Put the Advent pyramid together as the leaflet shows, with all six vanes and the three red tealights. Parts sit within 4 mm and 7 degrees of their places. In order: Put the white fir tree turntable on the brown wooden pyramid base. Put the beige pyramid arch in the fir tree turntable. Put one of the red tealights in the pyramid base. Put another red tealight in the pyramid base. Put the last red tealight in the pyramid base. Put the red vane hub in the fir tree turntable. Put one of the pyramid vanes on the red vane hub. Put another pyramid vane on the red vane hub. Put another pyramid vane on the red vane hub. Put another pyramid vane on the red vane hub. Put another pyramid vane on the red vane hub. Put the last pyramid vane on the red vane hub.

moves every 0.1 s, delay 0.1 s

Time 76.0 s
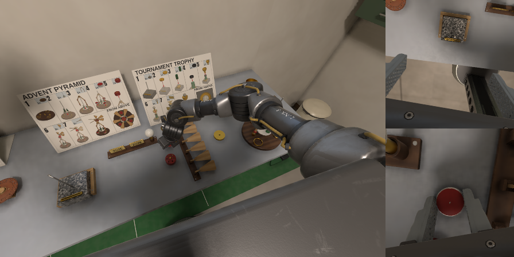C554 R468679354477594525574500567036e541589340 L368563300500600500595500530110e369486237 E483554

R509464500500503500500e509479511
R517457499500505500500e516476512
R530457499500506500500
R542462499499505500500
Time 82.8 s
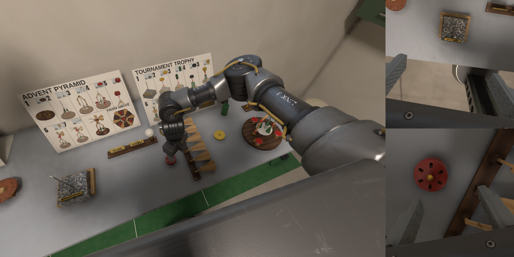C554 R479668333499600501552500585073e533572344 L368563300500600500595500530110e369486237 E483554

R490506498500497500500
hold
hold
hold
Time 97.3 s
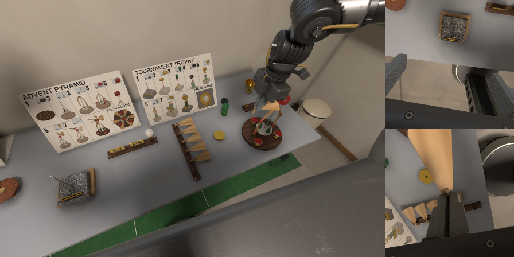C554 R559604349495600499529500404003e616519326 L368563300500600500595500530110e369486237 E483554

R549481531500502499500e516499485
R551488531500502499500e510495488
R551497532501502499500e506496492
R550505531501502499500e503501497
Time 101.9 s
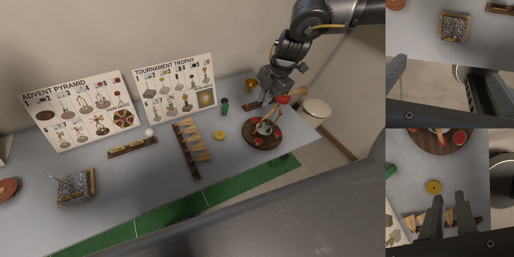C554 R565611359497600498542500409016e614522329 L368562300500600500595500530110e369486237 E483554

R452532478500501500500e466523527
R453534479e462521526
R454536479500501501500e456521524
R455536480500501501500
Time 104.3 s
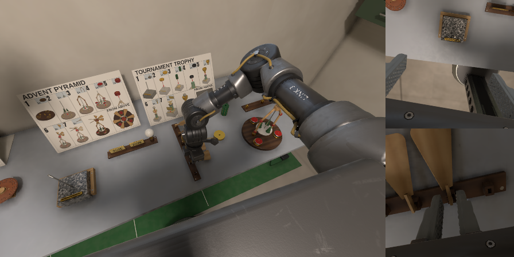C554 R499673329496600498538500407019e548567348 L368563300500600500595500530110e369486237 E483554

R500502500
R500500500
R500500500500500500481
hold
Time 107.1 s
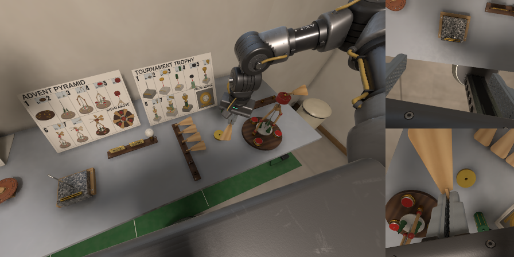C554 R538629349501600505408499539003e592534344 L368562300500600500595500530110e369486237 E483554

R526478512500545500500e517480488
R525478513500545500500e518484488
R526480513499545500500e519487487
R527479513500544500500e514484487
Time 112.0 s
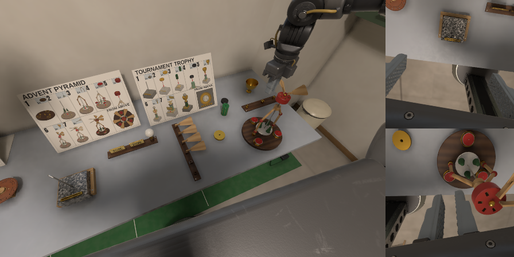C554 R574607371503600497582499557016e610518330 L368563300500600500595500530110e369486237 E483554

R469513489500455500500e482499510
R469514489500455500500e483503511
R470514490500455501500e484506511
R471515490500455501503e485512512
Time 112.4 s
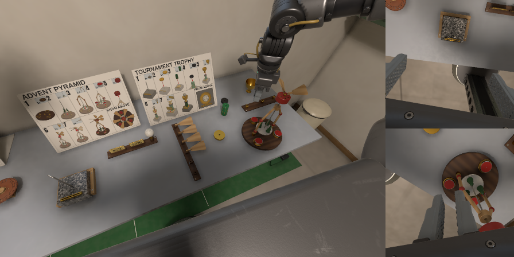C554 R560612366505600499522499597016e602518335 L368563300500600500595500530110e369486237 E483554

R471516490500455500500e484512512
R471517490500455500500
R470517490500455500500
R471517489499455500500
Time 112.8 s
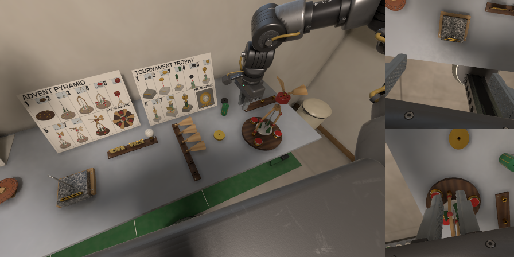C554 R547619362504600502458500591019e595522340 L368563300500600500595500530110e369486237 E483554

R471517490499455500500
R472518491500456501500
R472519490500455501500
R473519490500455500500
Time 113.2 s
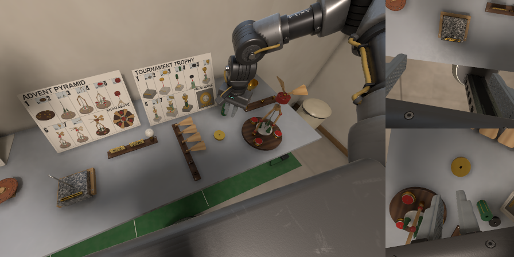C554 R535627357502600504412500547019e585526344 L368563300500600500595500530110e369486237 E483554

R473520490500455500500e478518509
R473520490500456500500e480521508
R474521490500456500500e479519507
R474521490500455501500e475513505
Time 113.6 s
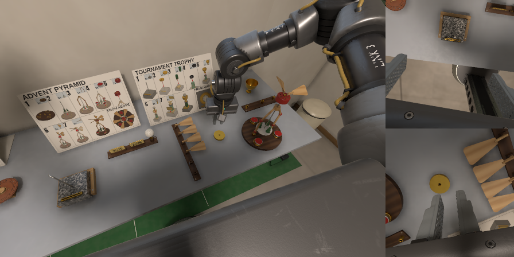C554 R524635353500600504401501483019e575533348 L368563300500600500595500530110e369486237 E483554

R474521491500455501500
R475522491500455500500
R475523491500456500500e477523503
R475524490500455500500e479524503
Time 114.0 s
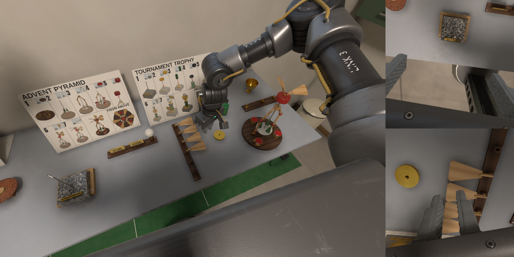C554 R513644349497600503432500427019e564538350 L368562300500600500595500530110e369486237 E483554

R477524491499455500500e475520501
R477525492500456501500e476519500
R477529490500457500500e477527499 Le500503500
R476527491500460501500
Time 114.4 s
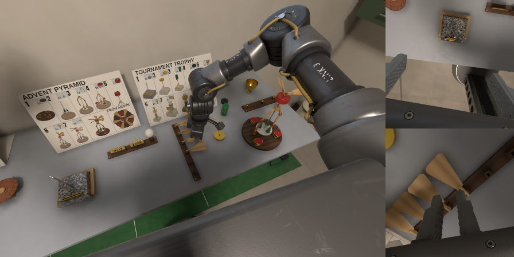C554 R503655345496600500490500401019e554548350 L368563300500600500595500530110e369486237 E483554

R481524492500469500500
R486519494500479500500e484516497
R492510497500490501500 Le502498500
R498503499500496501500
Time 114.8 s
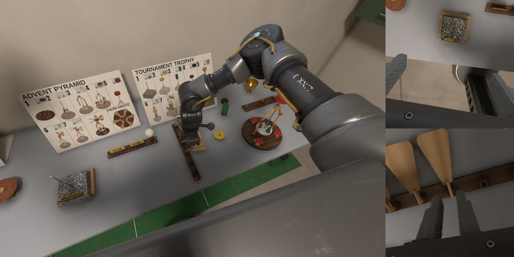C554 R496664342497600499533500405019e545556349 L368563300500600500595500530110e369486237 E483554

hold
hold
R500506500500501500500
R499513500
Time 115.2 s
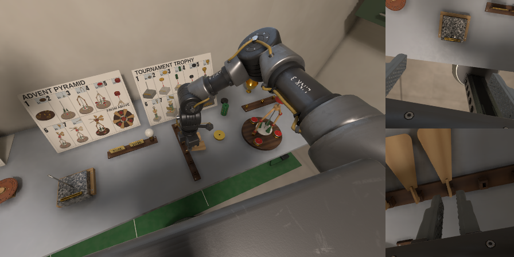C554 R494666342496600498539500408019e544557349 L368562300500600500595500530110e369486237 E483554

R500516499
R500515500
R500513500e499514498
R500511500e501514498
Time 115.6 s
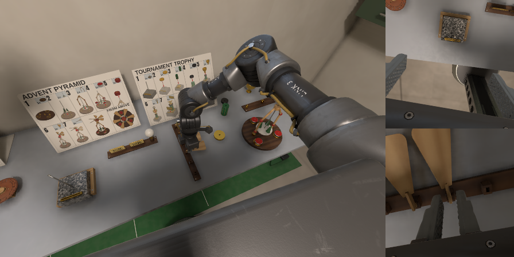C554 R494672342496600498538500407019e543562348 L368563300500600500595500530110e369486237 E483554

Re502509499
R500502500
hold
R500500500500500500481
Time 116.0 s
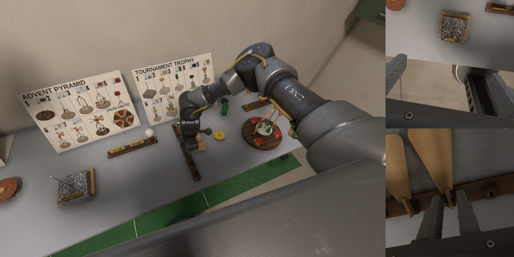C554 R494675342496600498538500407019e544566347 L368563300500600500595500530110e369486237 E483554

hold
hold
hold
hold
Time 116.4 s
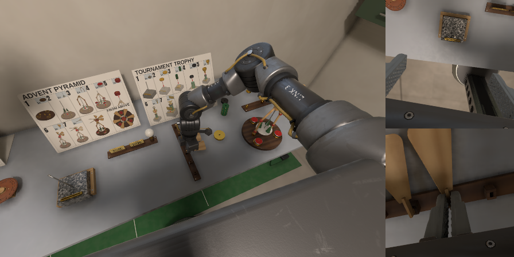C554 R494675342496600498538500407004e544566347 L368563300500600500595500530110e369486237 E483554

hold
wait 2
R501491499
R502482500500501500500
R507476502500508500500
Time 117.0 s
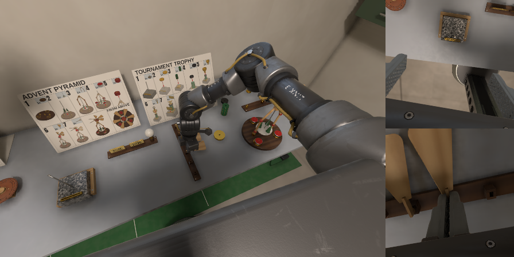C554 R494674342496600498538500407003e544565348 L368563300500600500595500530110e369486237 E483554

R515474506500516499500
R524471509500527500500
R530469512500537500500
R531470512500542500500
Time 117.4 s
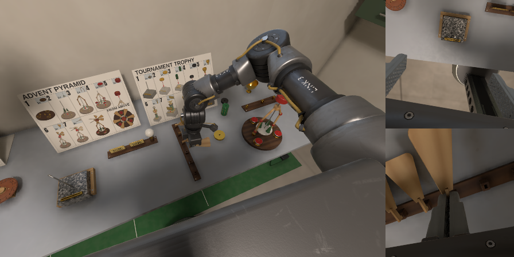C554 R500663344496600500516500401003e553558350 L368563300500600500595500530110e369486237 E483554

R530470512500545500500
R530472511500544500500e533483499
R530473511500544499500e531481498
R530474511500544500500e530483496 Le500501500
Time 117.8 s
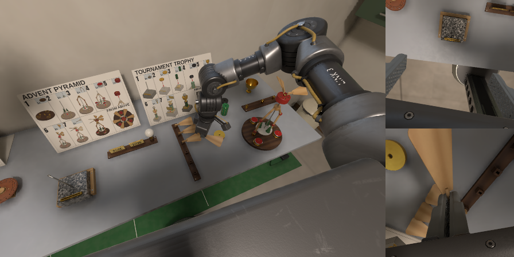C554 R512650349496600502455500411003e568551350 L368563300500600500595500530110e369486237 E483554

R531474511500545500500
R531473512500545500500
R531474511500544500500
R531475511500544500500e526481491
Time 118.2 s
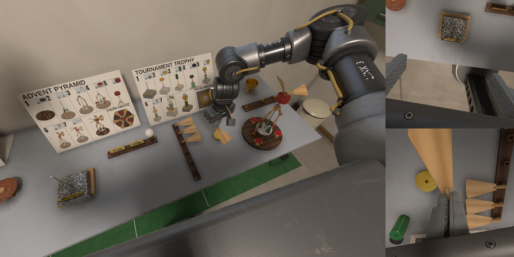C554 R525639354498600505410500456003e582544348 L368563300500600500595500530110e369486237 E483554

R531474512500545500500e524474490
R531475511499544499500e521477490
R532475511499544499500e519476489
R533476511500544499500e520479488
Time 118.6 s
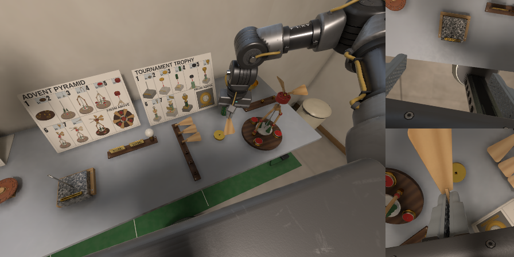C554 R538628359500600505402499519003e592535344 L368562300500600500595500530110e369486237 E483554

R532475512501545500500e521478486
R532476511500545500500e519480486
R533476512500545500500e519484486
R533477512500544500500e516483486
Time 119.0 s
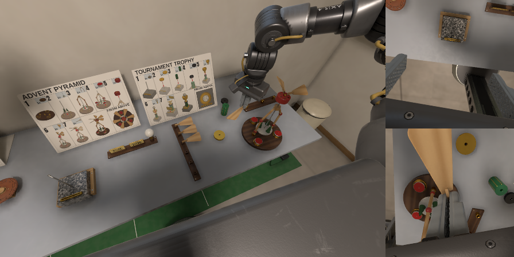C554 R552618363503600503433499574003e601526338 L368563300500600500595500530110e369486237 E483554

R533478511500544499500e514485487
R533477511500544499500e514489488
R533478512500544500500e513489488
R535480512500544500500e511488488
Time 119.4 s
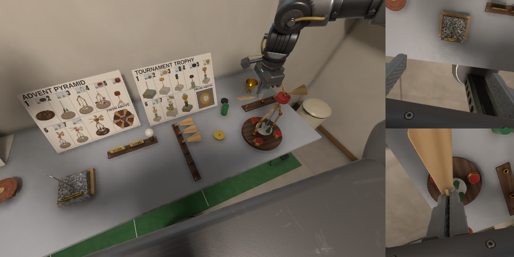C554 R564609368504600501483500599003e608521332 L368563300500600500595500530110e369486237 E483554

R536482513500543499500e510493490
R536489513500538499500e511500492
R533499512500530499500e509505495
R523509508500519500500
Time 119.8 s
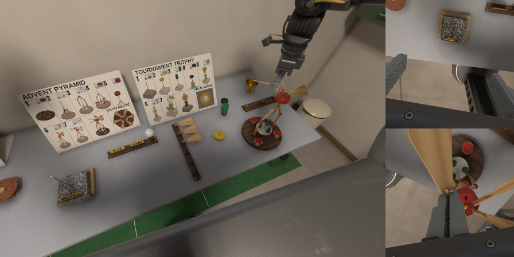C554 R579601373504600498544500590003e613518328 L368563300500600500595500530110e369486237 E483554

R511515504500508500500
R503511501
R500504500
hold
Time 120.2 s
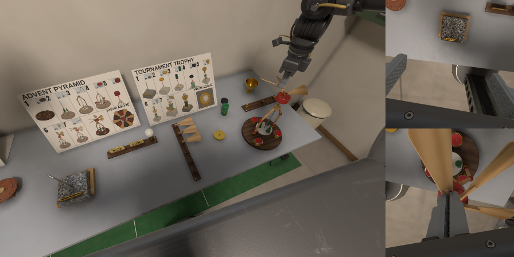C554 R587605376503600497564500577003e615521328 L368562300500600500595500530110e369486237 E483554

R499500499
hold
R499505501
R499509501
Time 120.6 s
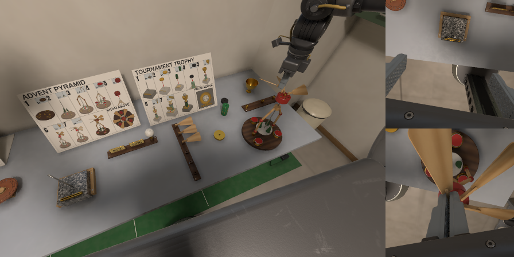C554 R587605376504600497564500577003e615521328 L368562300500600500595500530110e369486237 E483554

R499510500
R500508500
R500504500501500500500
hold
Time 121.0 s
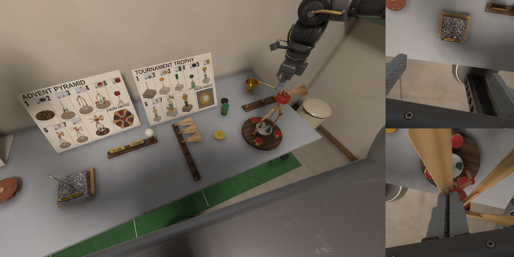C554 R586609376504600497564500577003e615523329 L368562300500600500595500530110e369486237 E483554

R500500500
hold
R500501500
R500504500
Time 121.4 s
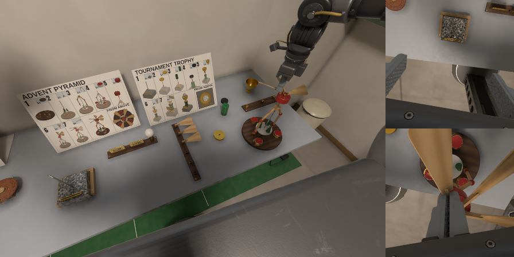C554 R586610376504600498564499577003e615524329 L368562300500600500595500530110e369486237 E483554

R500507499
R501506499
R501502500500500500510
R500500500
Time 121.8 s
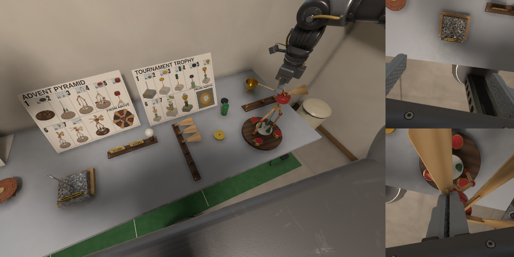C554 R586612376504600498564499577003e615525329 L368562300500600500595500530110e369486237 E483554

hold
hold
hold
hold
R500489500
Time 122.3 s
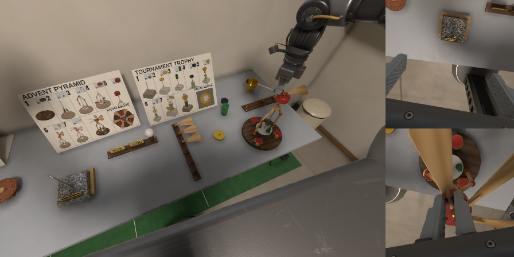C554 R586612376504600498564499577013e615525329 L368562300500600500595500530110e369486237 E483554

R497478499500497500500
R484473497500485500500
R470477493500471500503e485480503
R461489492500461499500
